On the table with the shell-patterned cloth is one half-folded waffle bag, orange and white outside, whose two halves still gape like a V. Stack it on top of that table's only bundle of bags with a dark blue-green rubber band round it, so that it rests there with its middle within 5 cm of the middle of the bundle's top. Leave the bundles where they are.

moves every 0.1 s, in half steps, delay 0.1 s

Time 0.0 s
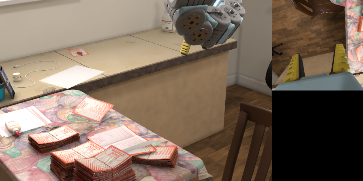C523 R557628664500600500421500439092e574571611

hold
R500506500
R500520500e500520500
R500536500e502534499
R500546497e499544498
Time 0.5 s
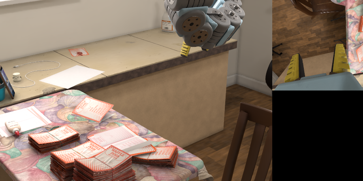C523 R557632664500600501421500439092e574575611

R504552499e498548501
R503548500e498546501
R500536500e501540502
R500520500e501526502
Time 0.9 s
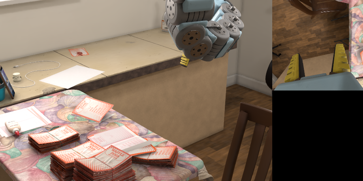C523 R557642664500600500421500439092e574585611

R500506500e500508500
hold
Re500500500
hold
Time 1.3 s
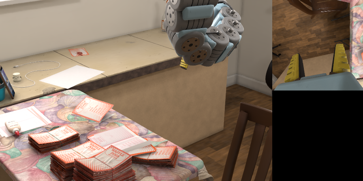C523 R557643664500600500421500439092e574586611

hold
R474510501499500508496
R443518503498498514490
R420526505497498520500
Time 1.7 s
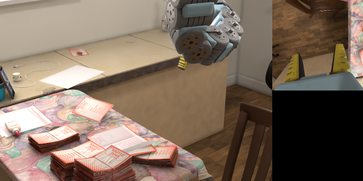C523 R552645665495600499421495439082e572588612

R407530504497498524494
R403532505497498527500
R399532506497496527493
R399530506498496528500e464532511
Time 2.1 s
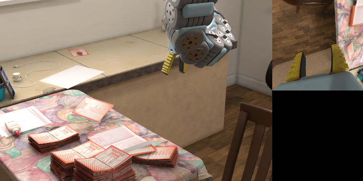C523 R530652666476597495425479437070e565596616

R401528506498498528494
R400528504497498527500
R397524507498498528493
R397522507498498528500
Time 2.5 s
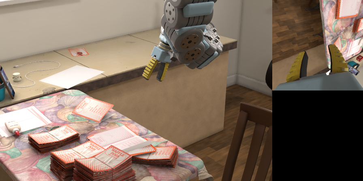C523 R508658667457590492433462437059e555604619

R399522506498498528493
R399526506500498527500
R404534507498500526495
R413536505497500524500
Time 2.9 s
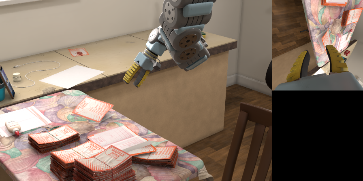C523 R486664668440579489443448437049e543611622

R423534505498500521497
R445524505502500516500
R465516503501500509500
R486510500501500504500
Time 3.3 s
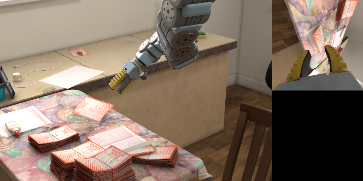C523 R473670669431571487450440437047e535615624

hold
hold
hold
hold
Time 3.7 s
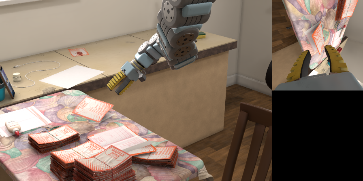C523 R473671669430570487451440437047e535615624

R500500500
R488506504
R464518508500502500500
R443528513
R434534517
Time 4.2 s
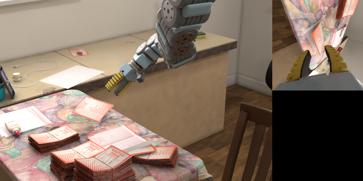C523 R468674670430570487451439438047e528615626

R436534511502502499500
R450536499
R468538486
R478534486
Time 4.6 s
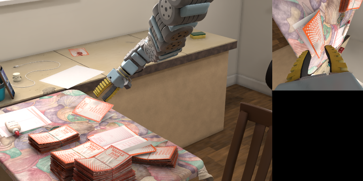C523 R455682671430570487450439438047e517614629

R488524486
R496512491
hold
hold
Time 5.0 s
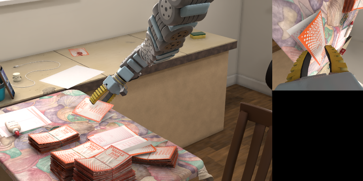C523 R453686669430571488450440438047e515616628

hold
hold
R496490498500500500485
R491480491500500500468
R488480486
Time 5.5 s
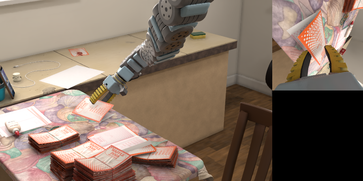C523 R453684669430571489450440438035e516617626

R490482485
R495490493
R500498497
hold
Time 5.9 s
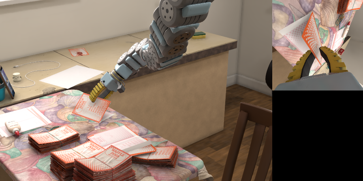C523 R451682666430571488450440438016e517618623

R501500502500500500484
R500500500
hold
R500500500
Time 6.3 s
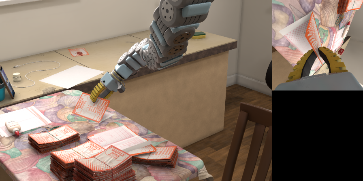C523 R451681666430571488450440438000e517618623

R500496500
R499476498
R495454493
R491434487498494501500
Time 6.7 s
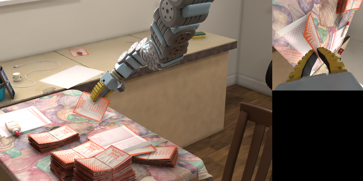C523 R451678666431571489449440438000e519618622

R489422481498484501500
R491428480498476501500
R492440479498470501500
R495454482498468501500
